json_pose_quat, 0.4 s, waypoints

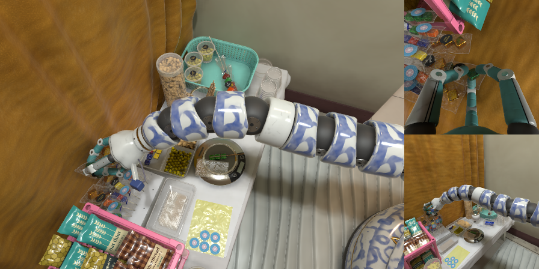R 942 473 535, 49 72 -49, 61 12 79, 18, tips 0 -15 146, 16 8 146, -16 9 147. Camera 570 471 1185, 32 -32 -89, -74 -67 -3
{"arm": {"position": [0.942, 0.473, 0.535], "rotation": [0.036, 0.430, 0.747, 0.505], "gripper": 0.018, "thumb": [0.000, -0.015, 0.146], "index": [0.016, 0.008, 0.146], "middle": [-0.016, 0.009, 0.147]}}

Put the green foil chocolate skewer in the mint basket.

{"arm": {"position": [0.943, 0.474, 0.546], "rotation": [0.036, 0.430, 0.747, 0.506], "gripper": 0.003, "thumb": [0.000, -0.013, 0.145], "index": [0.013, 0.009, 0.145], "middle": [-0.010, 0.005, 0.145]}}
